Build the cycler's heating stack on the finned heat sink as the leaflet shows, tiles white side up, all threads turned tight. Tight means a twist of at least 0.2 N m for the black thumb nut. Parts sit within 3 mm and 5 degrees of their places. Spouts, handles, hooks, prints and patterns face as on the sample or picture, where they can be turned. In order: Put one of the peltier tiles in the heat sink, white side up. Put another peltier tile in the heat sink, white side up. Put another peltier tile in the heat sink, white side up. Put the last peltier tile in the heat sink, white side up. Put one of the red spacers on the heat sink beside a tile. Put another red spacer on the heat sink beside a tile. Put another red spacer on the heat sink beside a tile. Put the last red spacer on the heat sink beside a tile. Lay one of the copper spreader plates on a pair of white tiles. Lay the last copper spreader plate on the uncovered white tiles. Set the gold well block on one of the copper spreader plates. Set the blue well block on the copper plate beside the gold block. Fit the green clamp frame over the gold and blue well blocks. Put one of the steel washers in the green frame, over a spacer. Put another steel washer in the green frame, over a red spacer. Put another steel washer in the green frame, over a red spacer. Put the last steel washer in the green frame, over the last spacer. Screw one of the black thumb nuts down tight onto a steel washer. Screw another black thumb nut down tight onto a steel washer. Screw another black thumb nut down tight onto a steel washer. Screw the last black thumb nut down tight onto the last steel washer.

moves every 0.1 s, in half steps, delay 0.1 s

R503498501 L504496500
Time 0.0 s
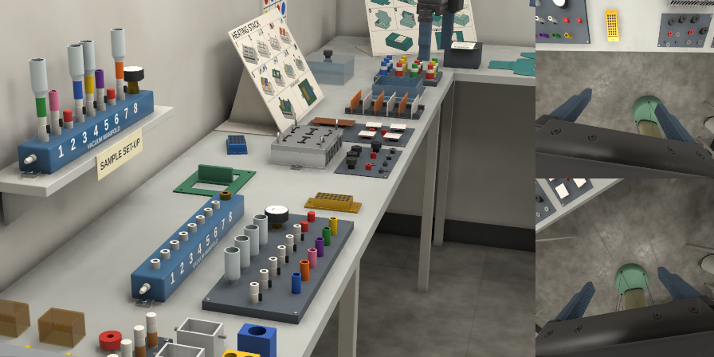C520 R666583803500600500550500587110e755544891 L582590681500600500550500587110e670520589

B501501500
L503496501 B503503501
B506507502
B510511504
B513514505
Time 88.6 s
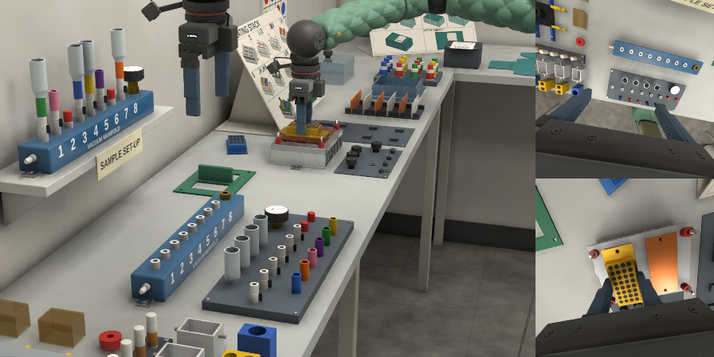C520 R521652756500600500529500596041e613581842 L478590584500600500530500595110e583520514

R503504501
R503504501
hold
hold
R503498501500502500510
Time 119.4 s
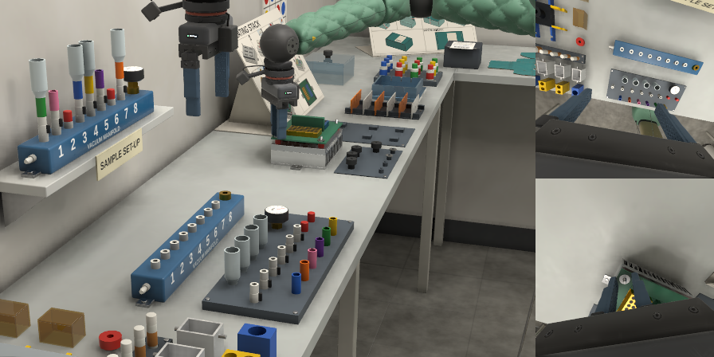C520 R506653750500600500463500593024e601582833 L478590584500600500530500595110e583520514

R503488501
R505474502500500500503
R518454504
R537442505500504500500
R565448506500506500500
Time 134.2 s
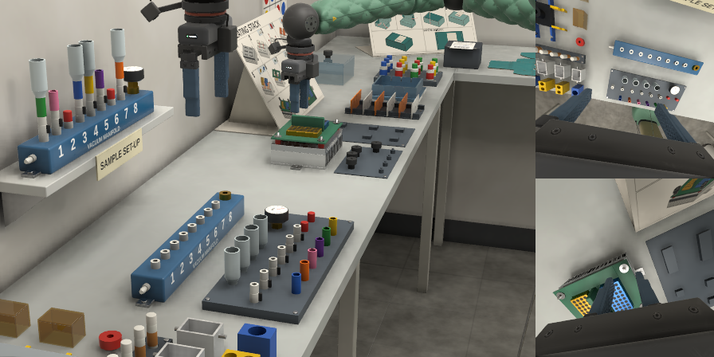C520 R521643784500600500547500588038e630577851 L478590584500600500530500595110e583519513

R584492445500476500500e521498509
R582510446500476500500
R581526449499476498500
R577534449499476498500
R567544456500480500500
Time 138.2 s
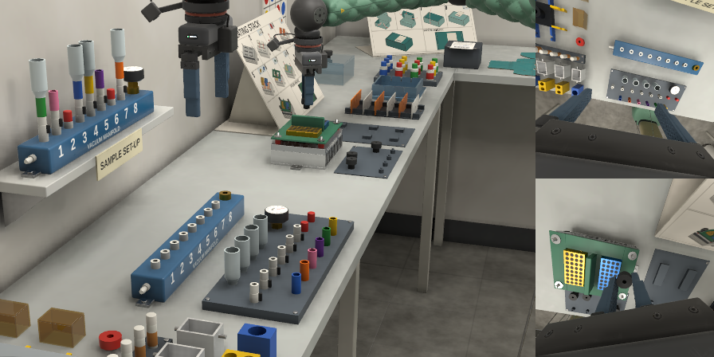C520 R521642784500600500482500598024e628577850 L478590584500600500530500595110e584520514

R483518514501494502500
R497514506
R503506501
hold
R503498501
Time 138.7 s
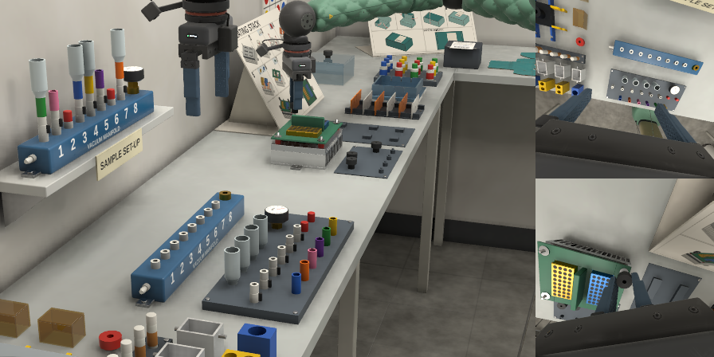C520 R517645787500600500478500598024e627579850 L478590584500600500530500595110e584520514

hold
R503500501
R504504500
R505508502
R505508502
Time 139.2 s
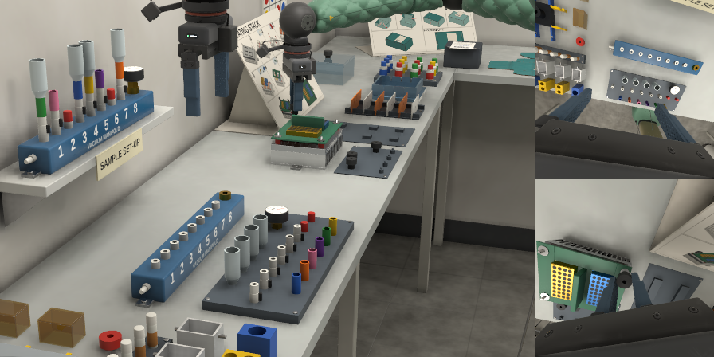C520 R517647787500600500478500598024e627579850 L478590584500600500530500595110e584520514

R504506503
R504506503
R501508502
hold
R501500502
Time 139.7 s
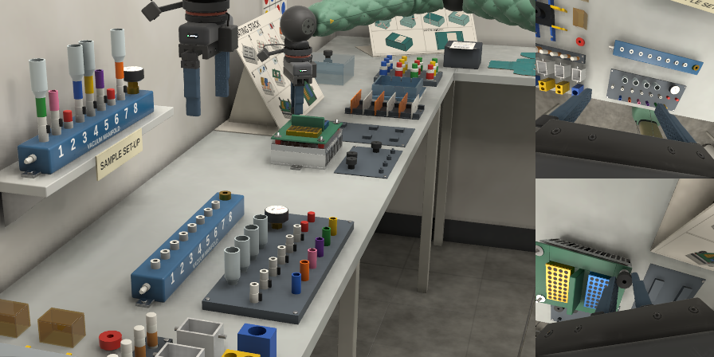C520 R518648787500600500478500598024e627580850 L478590584500600500530500595110e583520514

hold
hold
R501500502500546500500
R502500499500590500500e485500493
R500500500500604500500
R500500500498606501500
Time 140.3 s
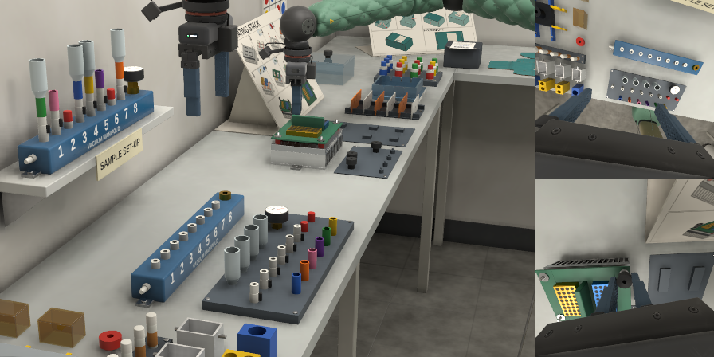C520 R518648787500600500530500595024e627580850 L478589584500600500530500595110e583519514

R500500500500608500500e487502493
R500500500500606500500
R500500500501608502500
R501500502501606502500e491502496
R501500502498606501500
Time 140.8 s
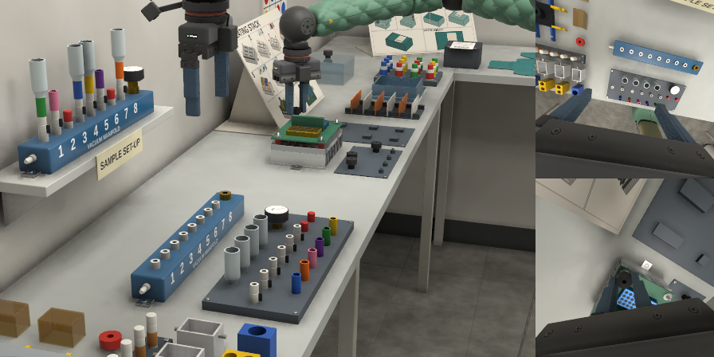C520 R517649786500600500597500526024e626579850 L478590584500600500530500595110e583520514

R501500502500608500500
R501500502501606502500e487500493
R501500502500608500500
R501500502500606500500
R501500502500608500500
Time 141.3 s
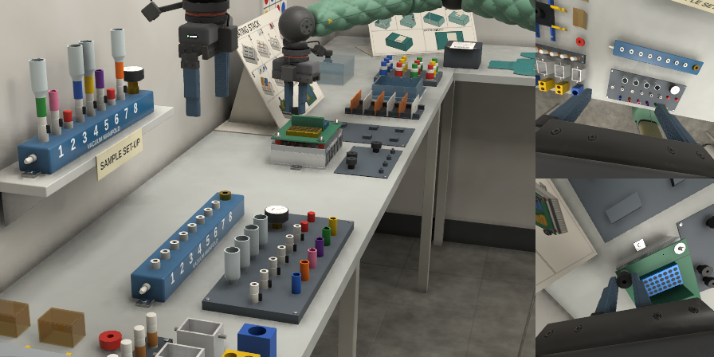C520 R517649786500600500573500431024e626579849 L478590584500600500530500595110e583520514

R502500504500606500500e491500496
R502500504500608500500
R502500504500606500500
R502500504500606500500e487500493
R504500503500608500500
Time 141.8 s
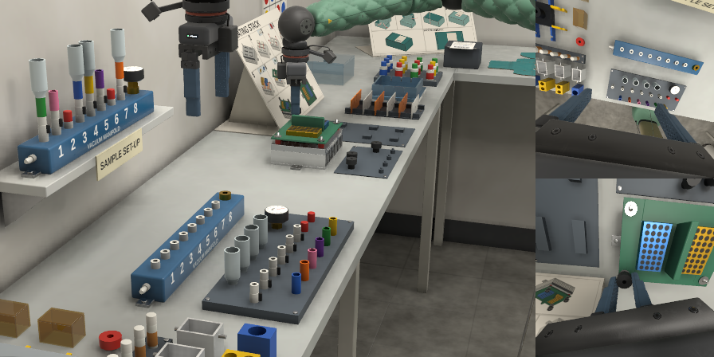C520 R516649787500600500481500402024e626578849 L478590584500600500530500595110e583520514

R504500503500606500500
R504500503500608500500
R504500503500608500500e491502496
R503500501500606500500
R503500501500606500500
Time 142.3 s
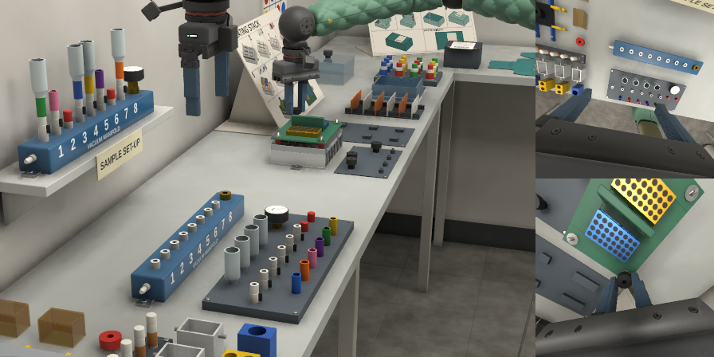C520 R517649787500600500407500464024e626578850 L478590584500600500530500595110e583519514

R503500501500604500500e487502493
R503500501500606500500
R503500501500608500500
R503500501500598500500e491502496
R503500501500560500500
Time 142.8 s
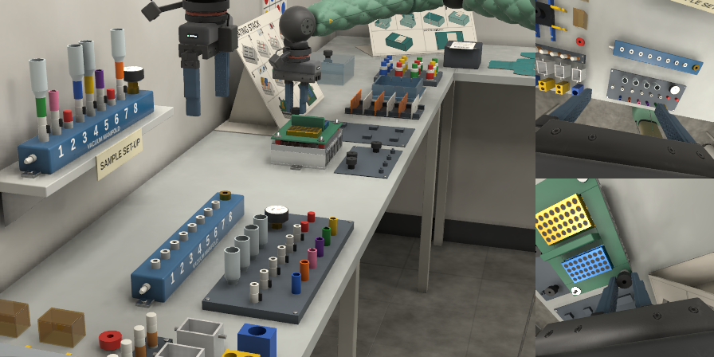C520 R517649787500600500418500557024e627578850 L478590584500600500530500595110e583520514

R501500502500522500500
hold
hold
R501500502500454500510
R500500500500408500500
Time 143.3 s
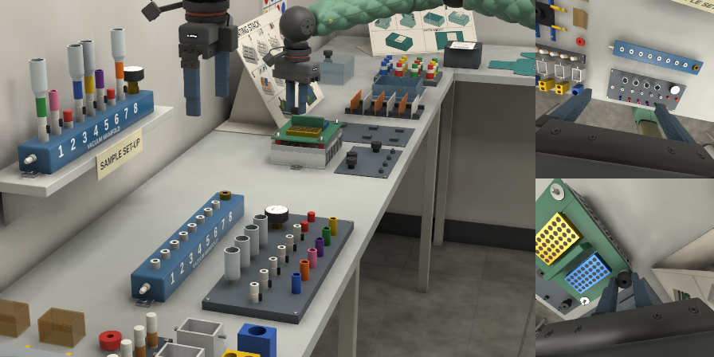C520 R517649787500600500416500554026e627578850 L478590584500600500530500595110e583520514

R500500500498392501500e491504496
R503496501498390501500
R504494500501390502500
R504496500501392502500e491504496
R503498501500390500500
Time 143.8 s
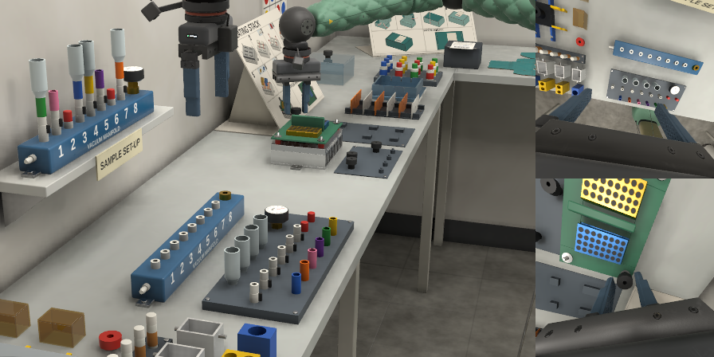C520 R517649787500600500410500455034e627578850 L478590584500600500530500595110e583520514

R501498502500394500500
R503498501500394500500e487502493
R503498501500394500500
R503496501500392500500
R503496501500390500500
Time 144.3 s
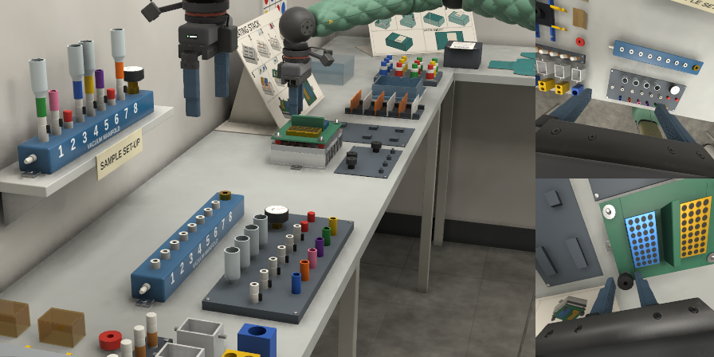C520 R517649787500600500491500400034e627579850 L478590584500600500530500595110e584520514

R503498501500390500500e491502496
R503498501498392501500
R503496501498392501500
R503498501500394500500e491506496
R501498502500394500500
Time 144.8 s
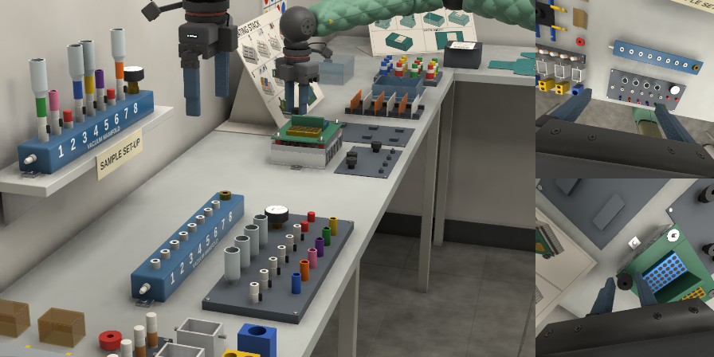C520 R517649787500600500580500441034e627579850 L478590584500600500530500595110e584520514

R500498500500390500500
R503498501500390500500e491502496
R503496501500392500500
R503496501500392500500
R503498501500394500500e491506496
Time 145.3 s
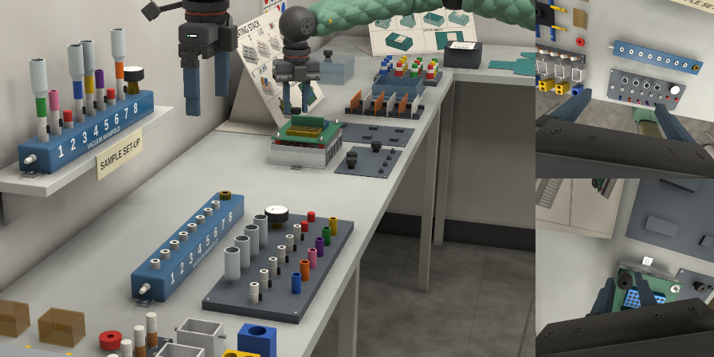C520 R517649787500600500592500538034e626580850 L478590584500600500530500595110e583520514

R503498501500390500500
R503498501500392500500
R503498501500392500500e491504496
R503496501500390500500
R503496501500392500500
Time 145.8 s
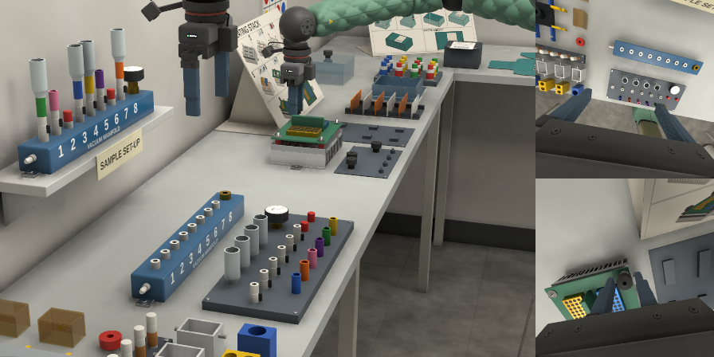C520 R517648787500600500514500599034e627580850 L478590584500600500530500595110e583520514

R503498501500406500481e491504496
R503498501500482500500
R503498501500564500500
R503498501500602500500e487500493
R503498501500610500500
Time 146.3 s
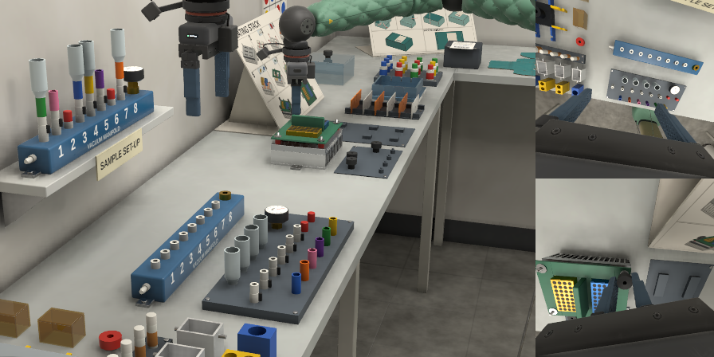C520 R517648787500600500520500598024e626579850 L478590584500600500530500595110e583520514

R503498501500608500500
R503498501500610500500
R503498501500610500500e491500496
R503498501500608500500
R503498501500610500500
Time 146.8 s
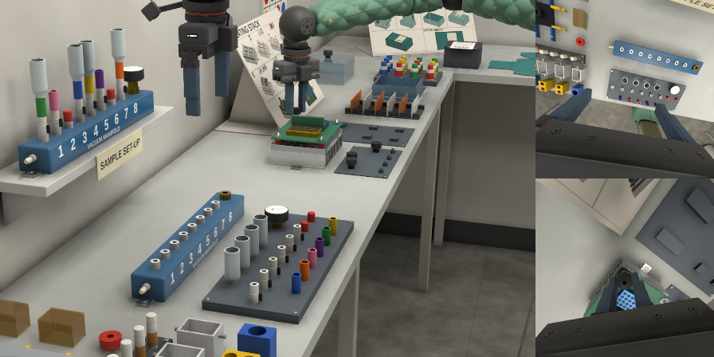C520 R517649787500600500594500534024e626579850 L478590584500600500530500595110e583520514

R503498501500610500500e487500493
R503498501500608500500
R503498501500608500500
R503498501500608500500
R503498501500610500500e491500496
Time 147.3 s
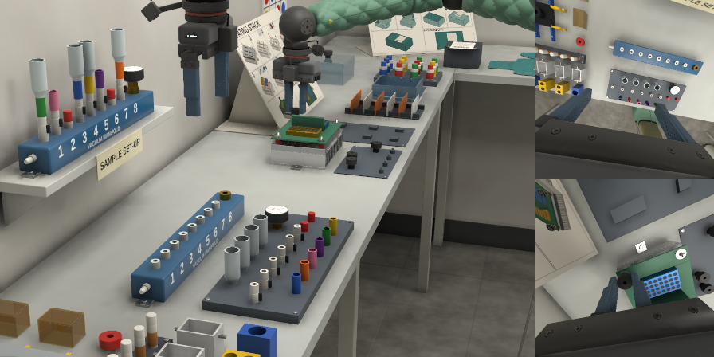C520 R517649787500600500577500437024e627579850 L478590584500600500530500595110e584520514

R501498502500608500500
R501498502500606500500
R501498502500606500500e487500493
R501498502500610500500
R501498502501610502500
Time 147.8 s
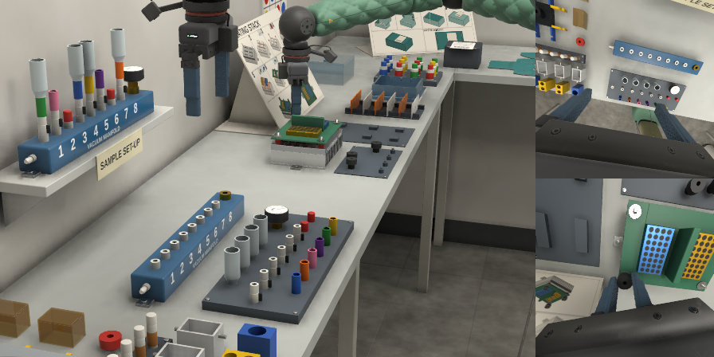C520 R517649787500600500486500401024e626578850 L478590584500600500530500595110e583520514

R501498502501608502500
R501498502500608500500e487500493
R501498502500608500500
R501498502501608502500
R501498502501610502500e491502496
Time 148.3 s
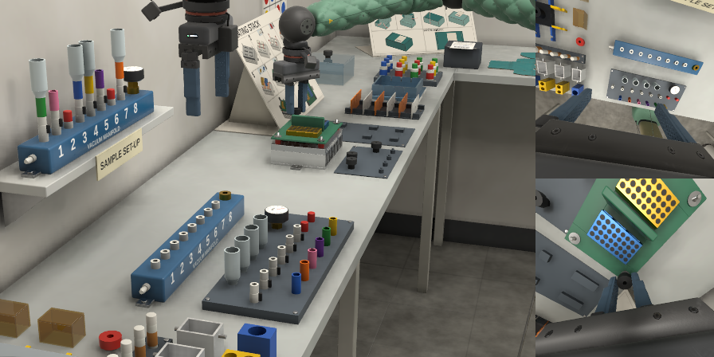C520 R517649787500600500408500461024e626579850 L478590584500600500530500595110e583520514

R501498502500608500500
R501498502500608500500
R501498502500608500500e487500493
R503498501500602500500
R503498501500562500500
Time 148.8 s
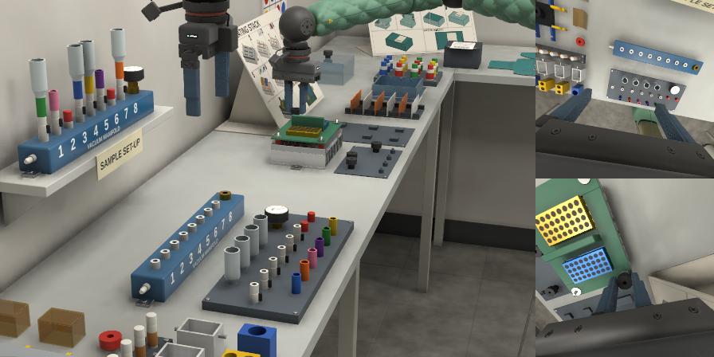C520 R517649787500600500418500557024e626578849 L478590584500600500530500595110e583520514

hold
R503498501500504500500
hold
hold
R503498501500454500510
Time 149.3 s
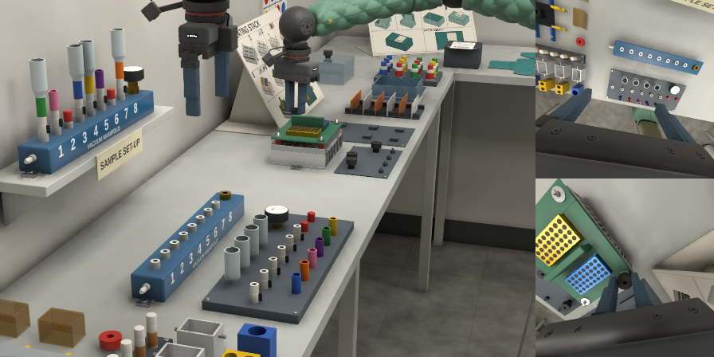C520 R517649787500600500424500565024e626578850 L478590584500600500530500595110e583520514

R503498501500408500500e491504496
R503498501500392500500
R501498502500394500500
R501498502500392500500e491504496
R504498503500390500500
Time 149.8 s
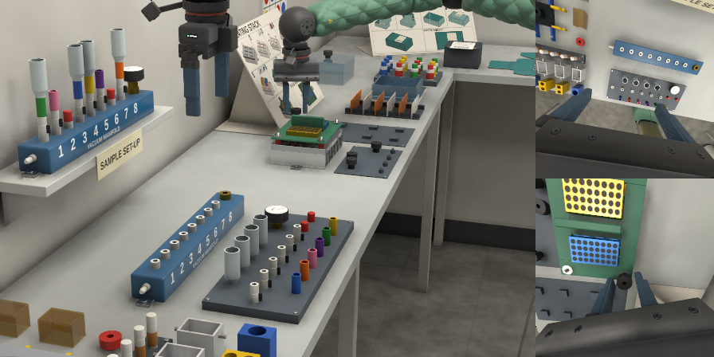C520 R517649787500600500403500475034e626578849 L478590584500600500530500595110e583520514

R503496501500392500500
R503498501500394500500e491506496
R503498501500392500500
R503498501500390500500e491506496
R503498501498390501500
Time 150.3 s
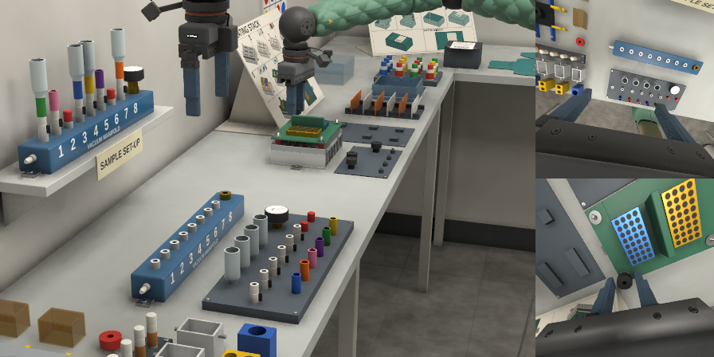C520 R517649787500600500472500404034e626579850 L478590584500600500530500595110e583520514

R503498501498394501500e494502497
R503498501500392500500
R503496501500392500500
R503496501500390500500e488506495
R504498503500392500500
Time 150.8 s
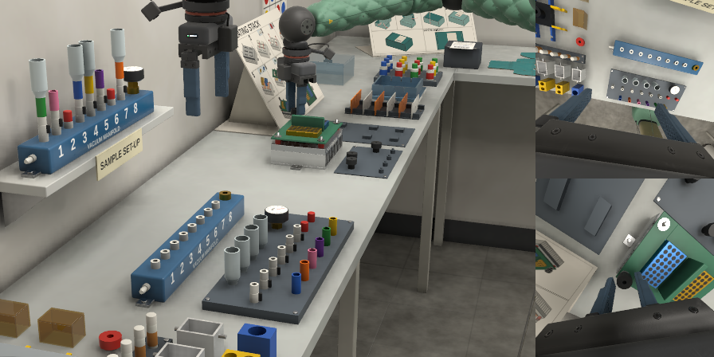C520 R517649787500600500567500426034e626579850 L478590584500600500530500595110e584520514

R501498502500390500500
R503500501500392500500e487502493
R503496501500392500500
R503496501498394501500
R503498501498392501500
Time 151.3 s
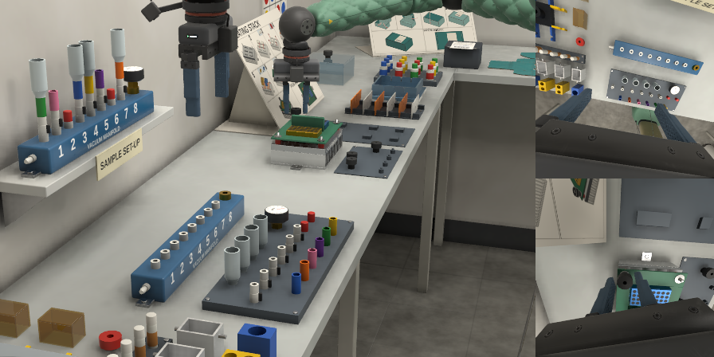C520 R517649787500600500598500519034e627579850 L478590584500600500530500595110e584520514

R504498503500390500500e491504496
R503498501500394500500
R500498500500394500500
R503498501500392500500e485504493
R504496503500394500500
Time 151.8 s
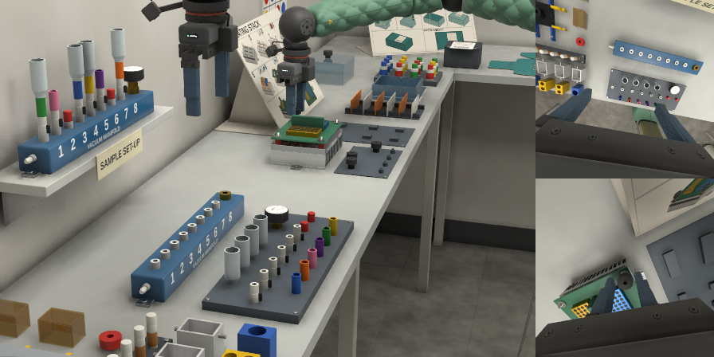C520 R517649787500600500534500594034e626580850 L478590584500600500530500595110e583519514

R504498503501390502500
R503500501500406500481e487504493
R503496501500484500500
R503496501500564500500
R503496501500600500500
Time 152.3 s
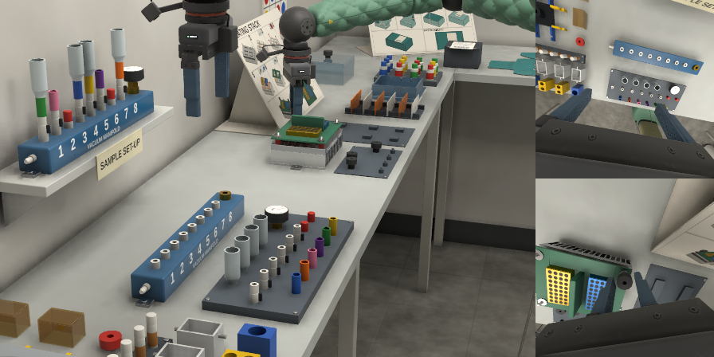C520 R517649787500600500499500600025e627580850 L478590584500600500530500595110e584520514

R501498502500608500500e491500496
R501498502500610500500
R501498502500610500500
R501498502500608500500e491504496
R501498502500608500500
